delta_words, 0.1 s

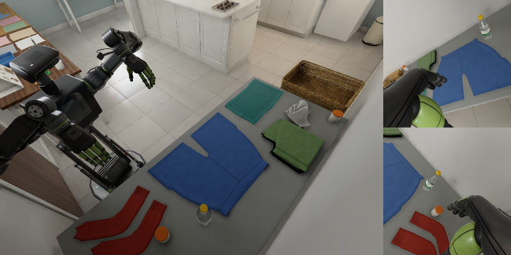R -398 594 383, 0 100 0, 86 0 -50, 96, tips 15 -12 123, 21 106 124, 4 106 125, -13 107 122, -28 104 102. L -288 579 761, 0 100 0, -86 0 50, 96, tips 15 12 123, 21 -106 124, 4 -106 125, -13 -107 122, -28 -104 102. Base. Camera 1822, -5 78 63, 100 6 0

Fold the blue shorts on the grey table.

R left 1 near 1 L left 1 up 1 near 1 tipaway 0 B500503497
